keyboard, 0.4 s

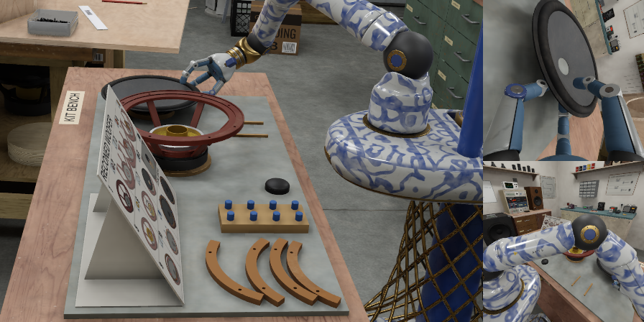R -94 734 1970, -76 42 -50, -65 -45 61, 36, tips 0 -26 147, 23 13 146, -22 13 147. Base. Camera 796, 3 43 90, 100 -7 0

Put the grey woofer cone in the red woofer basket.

> x12 thumb 0 9 0 index -5 -2 0 middle 6 -4 0
